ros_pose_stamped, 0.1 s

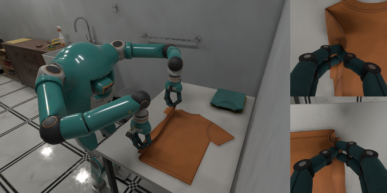R 508 -172 843, -8 -1 -100, -100 0 8, 0, tips 0 -9 144, 12 3 146, -12 2 145. L 509 138 876, -5 -1 -100, 100 -1 -5, 0, tips 0 6 145, 12 -3 146, -12 -3 146. Base. Camera 857 -613 1408, -50 71 -50, 84 54 -6
right_pose: {position: {x: 0.5081, y: -0.1722, z: 0.8428}, orientation: {x: 0.706, y: -0.707, z: -0.026, w: 0.032}}
right_gripper: {position: 0.0000}
right_thumb: {thumb_x: 0.0000, thumb_y: -0.0089, thumb_z: 0.1445}
right_index: {index_x: 0.0115, index_y: 0.0031, index_z: 0.1461}
right_middle: {middle_x: -0.0115, middle_y: 0.0020, middle_z: 0.1455}
left_pose: {position: {x: 0.5089, y: 0.1378, z: 0.8755}, orientation: {x: -0.711, y: -0.703, z: 0.019, w: 0.014}}
left_gripper: {position: 0.0000}
left_thumb: {thumb_x: 0.0000, thumb_y: 0.0063, thumb_z: 0.1455}
left_index: {index_x: 0.0115, index_y: -0.0033, index_z: 0.1461}
left_middle: {middle_x: -0.0115, middle_y: -0.0031, middle_z: 0.1463}
base: {forward: 0.0000, left: 0.0000, turn_left: 0.000}

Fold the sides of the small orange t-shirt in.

right_pose: {position: {x: 0.5143, y: -0.1720, z: 0.8409}, orientation: {x: 0.705, y: -0.705, z: -0.052, w: 0.060}}
right_thumb: {thumb_x: 0.0000, thumb_y: 0.0215, thumb_z: 0.1245}
right_index: {index_x: 0.0115, index_y: -0.0226, index_z: 0.1306}
right_middle: {middle_x: -0.0115, middle_y: -0.0206, middle_z: 0.1312}
left_pose: {position: {x: 0.5285, y: 0.1375, z: 0.8716}, orientation: {x: -0.711, y: -0.702, z: 0.035, w: 0.029}}
left_thumb: {thumb_x: 0.0000, thumb_y: -0.0264, thumb_z: 0.1223}
left_index: {index_x: 0.0115, index_y: 0.0222, index_z: 0.1308}
left_middle: {middle_x: -0.0115, middle_y: 0.0225, middle_z: 0.1301}
